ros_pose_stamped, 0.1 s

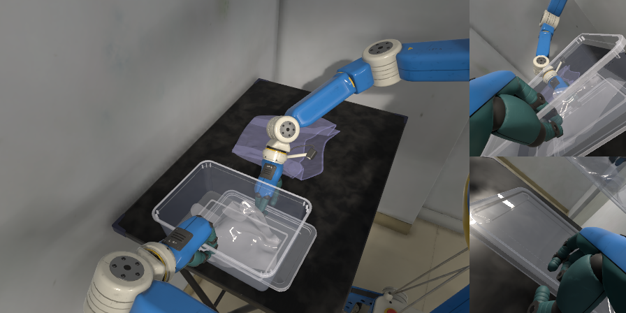R 535 54 -3, -9 11 -99, 9 99 11, 15, tips 17 26 106, 17 68 107, 6 43 75. L 548 324 177, 0 -37 -93, -1 93 -37, 0, tips 17 -41 125, 23 -52 126, 5 -55 125. Base. Camera 329 604 727, 36 -65 -67, -89 -46 -2
right_pose: {position: {x: 0.5350, y: 0.0544, z: -0.0029}, orientation: {x: -0.042, y: -0.996, z: -0.056, w: 0.048}}
right_gripper: {position: 0.0145}
right_thumb: {thumb_x: 0.0175, thumb_y: 0.0262, thumb_z: 0.1055}
right_index: {index_x: 0.0174, index_y: 0.0680, index_z: 0.1074}
right_middle: {middle_x: 0.0062, middle_y: 0.0434, middle_z: 0.0748}
left_pose: {position: {x: 0.5482, y: 0.3243, z: 0.1768}, orientation: {x: 0.006, y: -0.982, z: 0.190, w: 0.000}}
left_gripper: {position: 0.0000}
left_thumb: {thumb_x: 0.0167, thumb_y: -0.0407, thumb_z: 0.1245}
left_index: {index_x: 0.0233, index_y: -0.0522, index_z: 0.1261}
left_middle: {middle_x: 0.0047, middle_y: -0.0548, middle_z: 0.1250}
base: {forward: 0.0000, left: 0.0000, turn_left: 0.000}

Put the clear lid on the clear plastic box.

right_pose: {position: {x: 0.5348, y: 0.0549, z: -0.0070}, orientation: {x: -0.041, y: -0.996, z: -0.056, w: 0.049}}
right_gripper: {position: 0.0112}
right_thumb: {thumb_x: 0.0174, thumb_y: 0.0313, thumb_z: 0.1066}
right_index: {index_x: 0.0179, index_y: 0.0625, index_z: 0.1079}
right_middle: {middle_x: 0.0062, middle_y: 0.0437, middle_z: 0.0751}
left_pose: {position: {x: 0.5495, y: 0.3248, z: 0.1762}, orientation: {x: 0.006, y: -0.982, z: 0.191, w: 0.001}}
left_thumb: {thumb_x: 0.0238, thumb_y: -0.0650, thumb_z: 0.1134}
left_index: {index_x: 0.0188, index_y: -0.0320, index_z: 0.1166}
left_middle: {middle_x: 0.0049, middle_y: -0.0467, middle_z: 0.1206}
